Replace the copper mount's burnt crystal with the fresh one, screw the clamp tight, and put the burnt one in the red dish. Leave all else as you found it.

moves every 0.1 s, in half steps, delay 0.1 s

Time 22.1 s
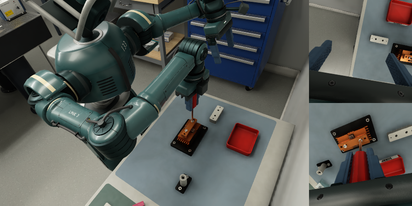C547 R514638368499600500577501564024e463594315 L548619410525595482440500420102e543606483

R500500500499612498500
R502498499500610497500
R502500499500610497500
R500500500499610498500
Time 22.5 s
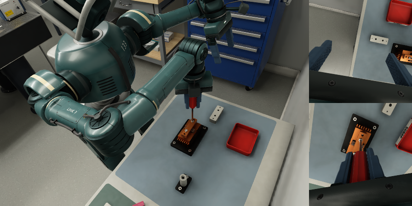C547 R514638368500600500599500488024e462590315 L548619410525595482440500420102e543606483

R500500500499612498500
R501500502499612498500
R502500499499612498500
R500498497499610498500e494476505
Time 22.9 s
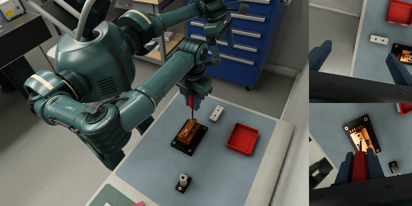C547 R514638368500600500560500420024e462587316 L548619410525595482440500420102e543606483

R499498498500610497500
R499500498499610498500
R500500500500612500500
R500500500500612500500
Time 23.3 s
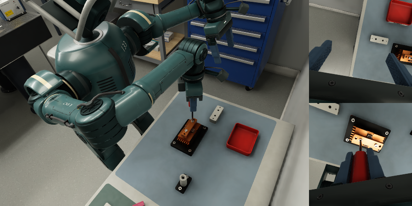C547 R514638368500600500484500401024e460583316 L548619410525595482440500420102e543606483

R499500498499612498500
R499500498499610498500
R499500498499610498500e492472509
R499498498499610498500
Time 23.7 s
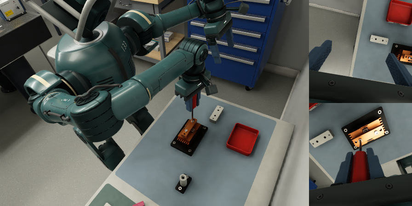C547 R514638368500600500418500443024e459579318 L548619410525595482440500420102e543606483

R500500500499604498500
R498508501500566500500
R500512500500526500500
R500510500
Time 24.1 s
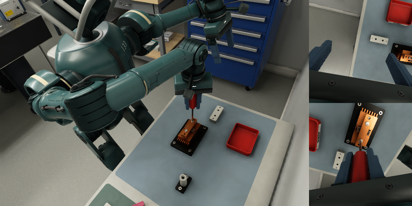C547 R514638368500600500400500508024e458574320 L548619410525595482440500420102e543606483

hold
hold
R500502500501454502500
R500502500501408502500
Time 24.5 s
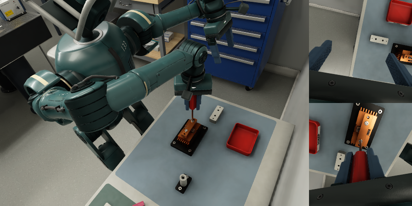C547 R514639368500600500400500507024e458574320 L548619410525595482440500420102e543606483

R502502499501386502500
R500502500501384502500
R500502500501384502500
R501502502501384502500
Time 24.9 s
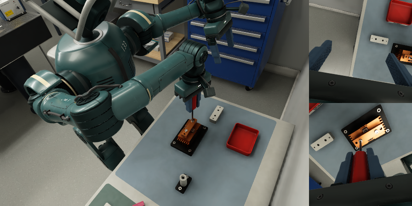C547 R514639368500600500425500433024e459579317 L548619410525595482440500420102e543606483

R501502502500384503500
R501502502501384502500
R500502500501386502500
R500502500501386502500
